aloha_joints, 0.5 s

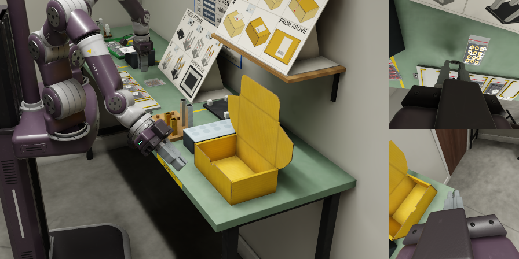R joints 53 -16 49 111 -35 -19 25, 354 -507 965, 62 -51 -60, -64 -77 0, 4. L joints 42 20 24 96 1 40 -28, 351 449 859, 0 -1 -100, 24 -97 1, 23. Torso joints 607. Base. Camera 184 -1577 1658, 17 86 -48, 98 -19 0
[0.734, 0.351, 0.425, 1.672, 0.009, 0.695, -0.494, 0.24, 0.923, -0.282, 0.849, 1.943, -0.606, -0.336, 0.441, 0.04, 0.607, 0.000, 0.000, 0.000]

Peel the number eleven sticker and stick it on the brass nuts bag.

[0.608, 0.343, 0.475, 1.725, 0.005, 0.608, -0.366, 0.22, 0.923, -0.283, 0.849, 1.944, -0.605, -0.336, 0.441, 0.07, 0.607, 0.000, 0.000, 0.000]
